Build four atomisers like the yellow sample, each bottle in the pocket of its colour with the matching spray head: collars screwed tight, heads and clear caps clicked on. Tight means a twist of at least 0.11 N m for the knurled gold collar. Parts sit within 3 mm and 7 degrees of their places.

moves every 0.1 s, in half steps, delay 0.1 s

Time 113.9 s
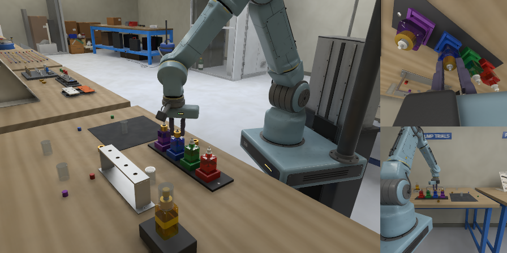C522 R488588445500600500598500479022e544479453

R504502508501576498510
R503502503501546498509
hold
R502500501
hold
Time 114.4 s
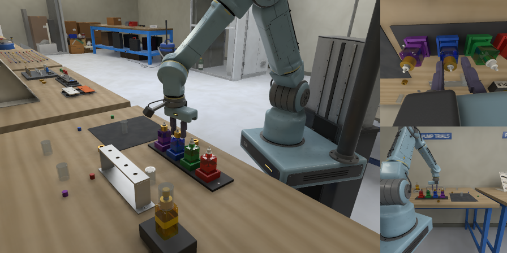C522 R488588446500600500576500435031e546480448

R496500499500472500500
R491500497500432500500
R489500494500404500500
R495500490498390499500
R499500485498384499500
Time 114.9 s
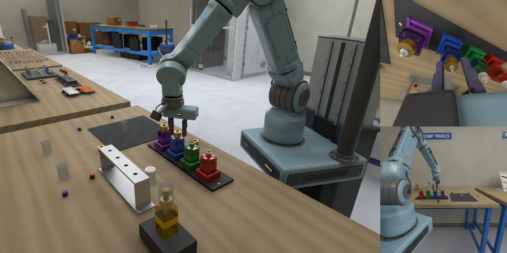C522 R487589445500600500599500485031e544479451

R504498484500384500500
R507500486500382500500
R508500488500382500500
R510500491501382498500
R513500494501384498500
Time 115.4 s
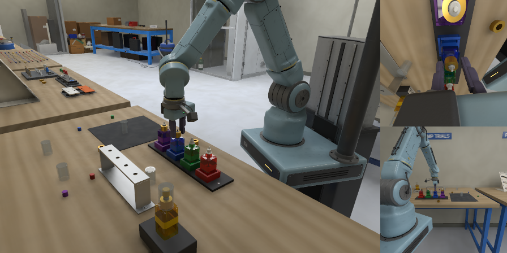C522 R488588441500600500556500583031e542478460

R514500497500384500500e491496537
R515500501500384500500
R516500504501382498500
R513500505499382497500
R511500510498384499500
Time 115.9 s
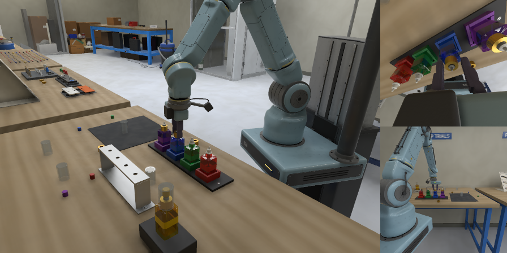C522 R492588441500600500451500587031e540477469

R508500513500384500500
R506500513500386500500
R504500512501386498500
R501500515500388500500
R497500514500390500500
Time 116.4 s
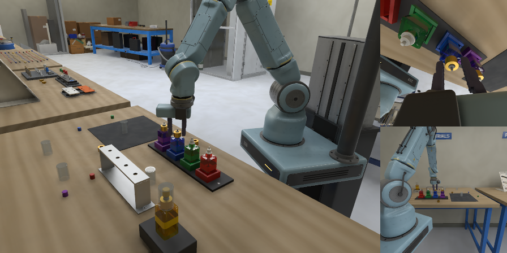C522 R494588444500600500400500496031e537477479

R493500513501388498500
R492500512499388497500
R490500509498400499500
R490500503500420500500
R492502497500446500484
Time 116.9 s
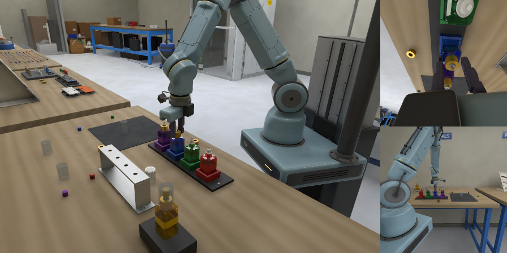C522 R492588448500600500450500414031e533480489

R494500498500474500500
hold
R501500498
hold
hold
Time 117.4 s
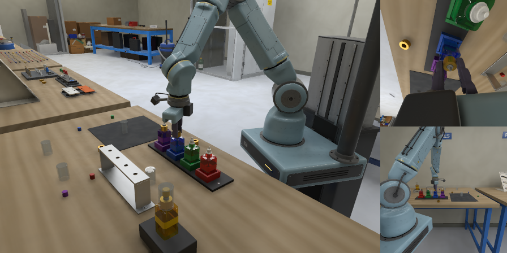C522 R491588447500600500466500406022e532481491

R500500500500500500490
hold
hold
hold
hold
R505500498500540500500
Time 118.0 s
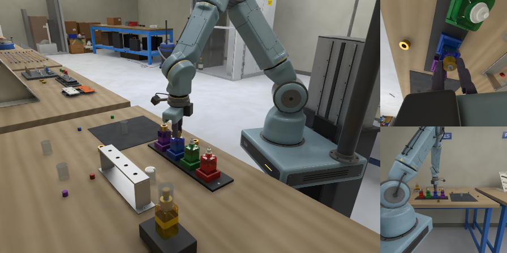C522 R491588447500600500466500406022e531481491

R508500496500582500500
R509500493500600500500
R507500492500606500500
R505500491500610500500
R504500489499612502500
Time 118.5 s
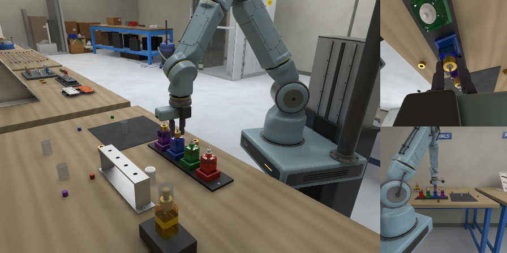C522 R493588446500600500408500460022e535479484

R501500490499612502500
R498500489500612500500
R495500490500612500500
R493500491502614501500
R492500493502618501500
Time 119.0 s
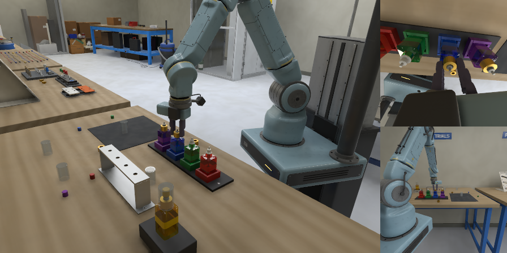C522 R493589443500600500421500562022e538477474

R489500494502618501500
R488500498502616501500
R489500500501618503500
R489500502501618503500e507502475
R490500505502616501500
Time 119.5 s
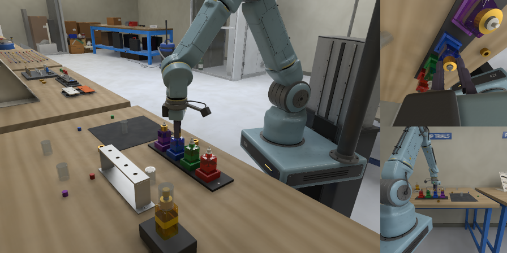C522 R490589442500600500522501598022e541477465

R491500507500616500500
R492500510502618501500
R496500511503618499500
R498500512501618498500
R502500511500618500500
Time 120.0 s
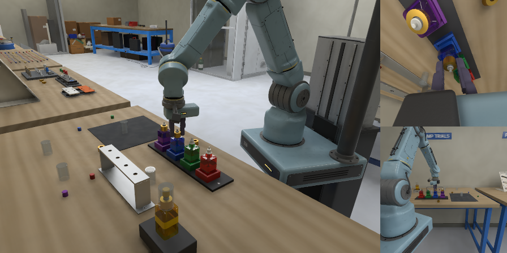C522 R487589444500600500597500523022e543478457

R504502512503616499500
R505502510501600498500
R506500508500576500510
R505500504500546500509
R502500501
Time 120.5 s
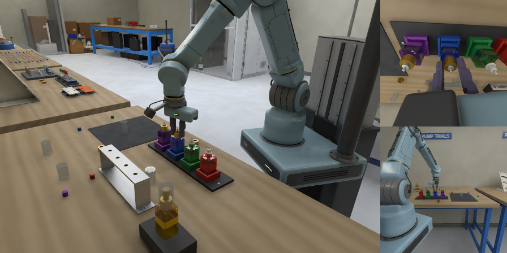C522 R488589446499600500579500438028e546480449

hold
hold
R497500497500472500500
R491500495500432500500
R490500492500404500500
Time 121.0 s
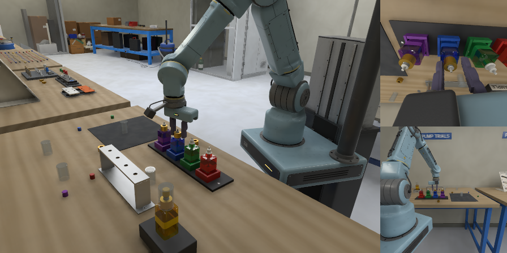C522 R488589446500600500585500448031e546480449

R495500490501390498500
R500500487501384498500
R503500486500384500500
R505500485498382499500
R508500488498384499500
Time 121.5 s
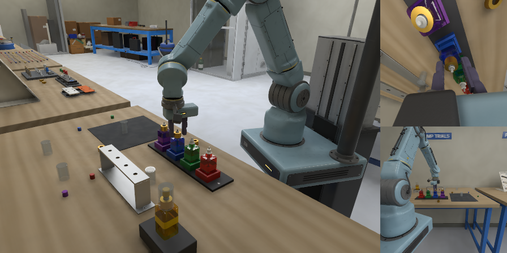C522 R487589443500600500587500550031e542479457

R512500491500384500500
R513498492500382500500
R514500497501382498500
R515500501501382498500
R514500503500382500500
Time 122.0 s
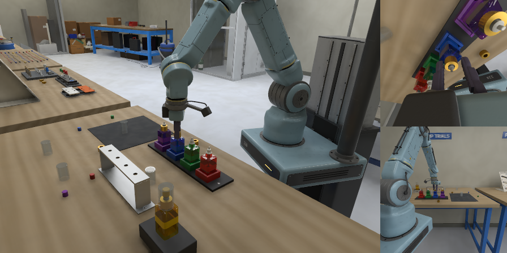C522 R491589441500600500493500600031e540478465

R513500507500384500500
R511500510500384500500e492500542
R509500512498384499500
R506500513499386497500
R504500512501388498500
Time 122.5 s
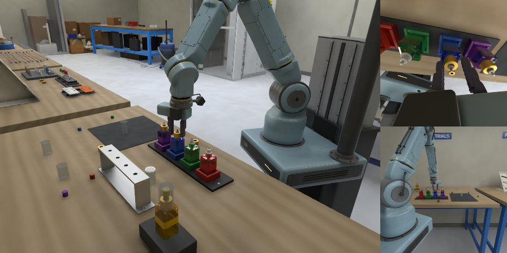C522 R494589443500600500407500537031e538477475

R502500513500390500500
R499500515500388500500
R493500513500390500500
R490500511500388500500
R490500509501398498500
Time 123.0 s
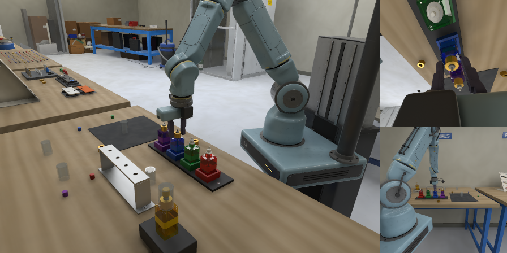C522 R493589446500600500422500437031e535479485

R490500503501418498500
R492502499498446499484
R496500499498476499500
R500500500500494500500
hold
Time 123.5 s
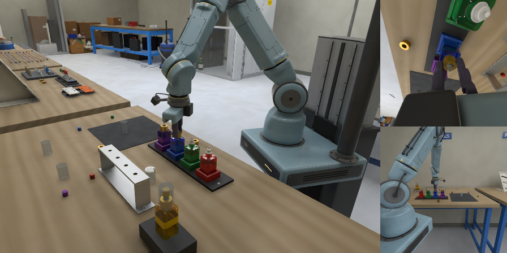C522 R491589447500600500466500406023e531482491

R500500500
hold
R500500500500500500490
hold
hold
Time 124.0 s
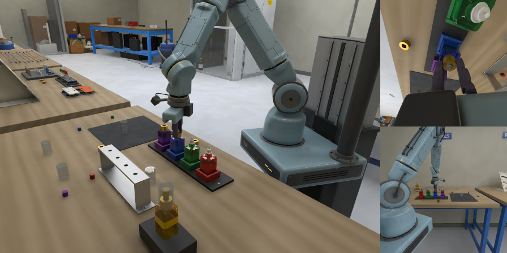C522 R491589447500600500466500406022e531481491

hold
hold
R503500497500540500500
R506502494500582500500
R509502493500600500500
R507500492500608500500
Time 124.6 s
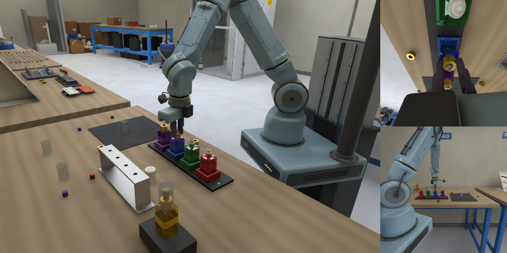C522 R492589446500600500432500427022e533480488

R505500491499612502500
R503502491501610503500
R501502490502610501500
R498500489500612500500
R495500490500612500500
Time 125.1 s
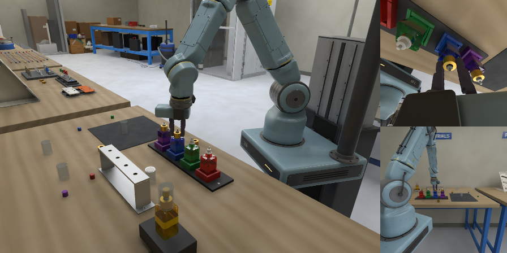C522 R493589444500600500403500523022e537478478

R493500491502616501500
R492500493502618501500
R489502494501618503500
R488502498502616501500
R489500500502618501500
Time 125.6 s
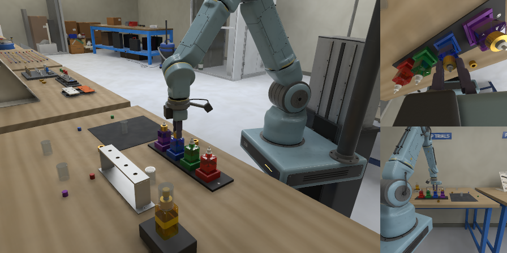C522 R491589442500600500477500597022e540477468

R489500502502618501500
R490500505502618501500
R491502507502616501500e504504476
R492500510500616500500e504504476
R496500511500618500500e508504471
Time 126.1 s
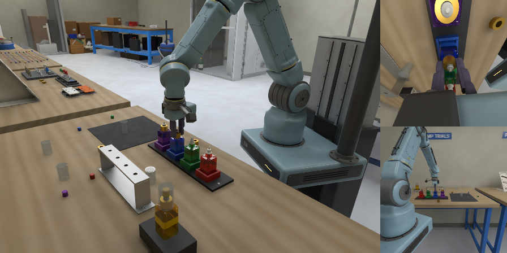C522 R488589442499600500577501564022e542478460

R498500512503618499500
R502500513503618499500
R504500512500616500500
R505502510500600500500
R506502506501576498510
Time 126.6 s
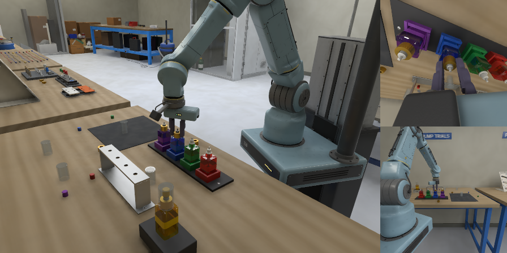C522 R488589445499600500591501459022e545479452

R505500504501546498509
hold
hold
hold
R496500499500472500500
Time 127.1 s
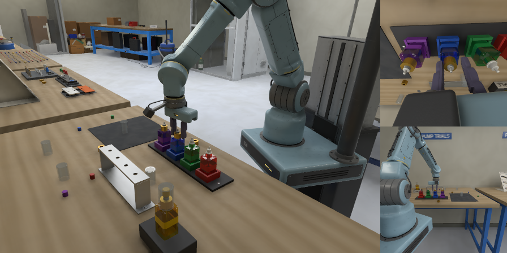C522 R488589446500600500576500436031e546480448

R491500497500432500500
R490500492500404500500
R494500487500390500500
R499500485500384500500
R503500486500382500500
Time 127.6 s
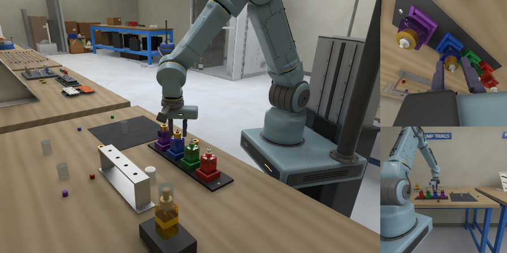C522 R487589444500600500600500507031e543479453

R507500487500382500500
R508500488501382498500
R512500491501382498500
R513500494499384497500
R514500497498382499500
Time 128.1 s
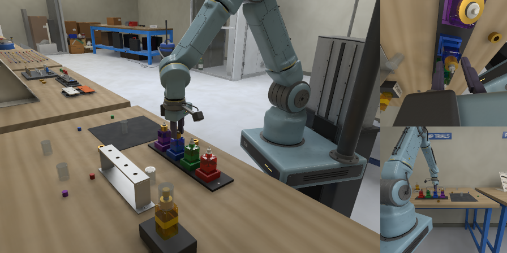C522 R489589441500600500537500593031e541478461

R515500499500384500500
R516500504500382500500
R513500507500382500500
R511500510500382500500e490500541
R509500510501384498500
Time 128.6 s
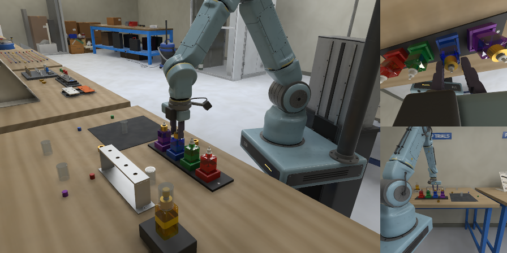C522 R493589442500600500433500574031e539477470

R506500513501386498500
R503500514500388500500
R501500515498388499500
R497500514499388497500
R493500513500390500500
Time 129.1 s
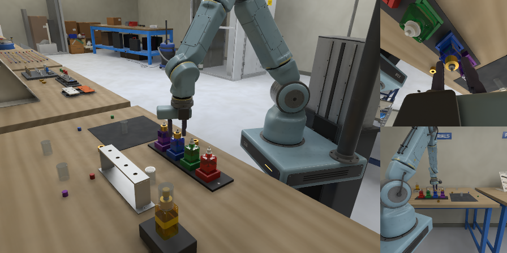C522 R494589445500600500403500474031e536478481

R492500512500390500500
R490500509500398500500
R489500502500418500500
R492500497500444500484
R496500499501476498500
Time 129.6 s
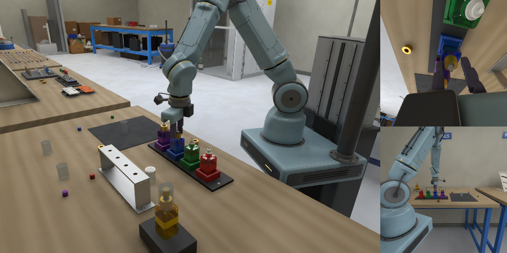C522 R492589447499600500460500408031e532481490

hold
R500500500500500500500
hold
hold
R500500500500500500490
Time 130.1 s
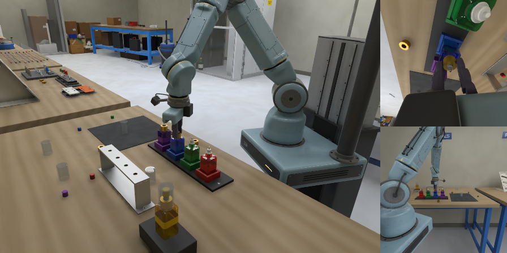C522 R491589447500600500466500406022e531482491

hold
hold
hold
hold
R505502498500540500500
R508502496500580500500
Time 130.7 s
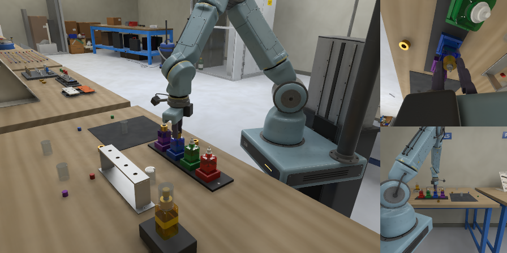C522 R491589447500600500462500407022e531482491

R509502493500600500500
R507502492500608500500
R506502489499612502500
R502502488499612502500
R500502489499612502500
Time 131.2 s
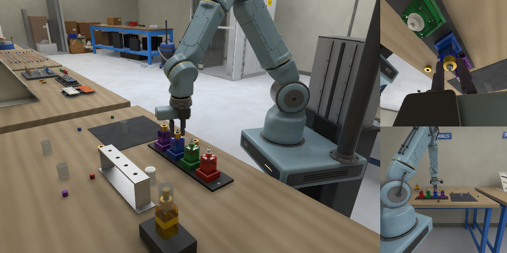C522 R493589445500600500402500481022e535479482

R498502489500616500500
R495502490502618501500
R493502491502618501500
R490502492501618503500
R489502494502618501500
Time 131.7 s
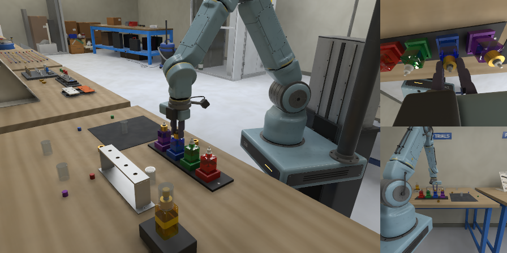C522 R492589442500600500439500579022e539477472

R488502498502618501500
R489502500502616501500
R488502504502618501500e505504474
R489502507502618501500
R491502507502618501500
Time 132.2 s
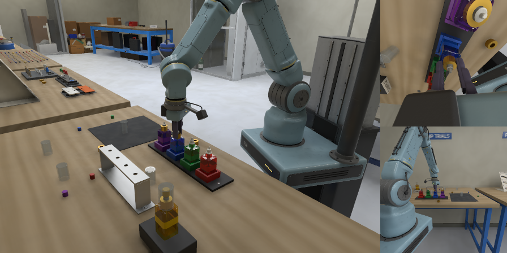C522 R489589442500600500545500589022e541478463

R493502508502616501500
R496502511500618500500
R498502512500618500500
R502502513501616498500
R504502512503616499500
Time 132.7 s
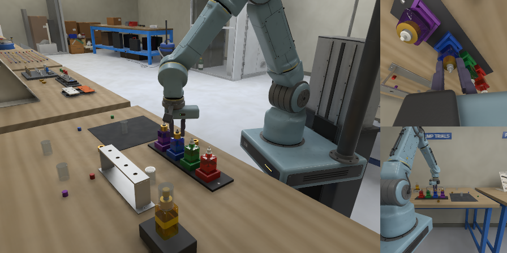C522 R487589444499600500600501500022e543479455

R505502510500598500500
R504502506500576500500
R503502503500546500500
R502500501500518500500
hold
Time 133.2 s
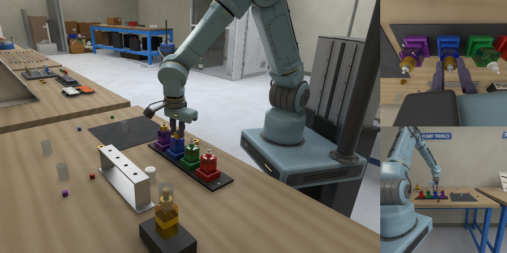C522 R488589446500600500577500437022e546480448

hold
R499500502500502500512
R499498502
hold
hold
